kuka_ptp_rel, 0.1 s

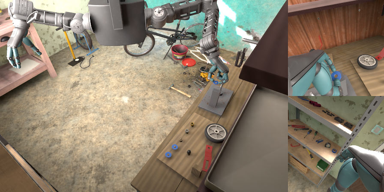R joints 2 104 29 120 86 -86 69, 454 -396 403, 9 12 -99, 85 -53 1, 96, tips 15 -12 123, 21 106 124, 4 106 125, -13 107 122. L joints 55 107 -67 124 52 -48 98, 463 517 170, 33 -22 -92, -62 -79 -3, 12, tips 17 -27 107, 18 -65 108, 6 -44 68, -10 -42 60. Torso joints 462. Base. Camera 1237 128 882, -71 -1 -70, 5 100 -6

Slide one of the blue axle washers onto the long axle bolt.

L: PTP_REL {A1 -0.45, A2 3.06, A3 -2.21, A4 0.27, A5 -0.56, A6 3.36, A7 0.14}
L: GRIP(8.7)
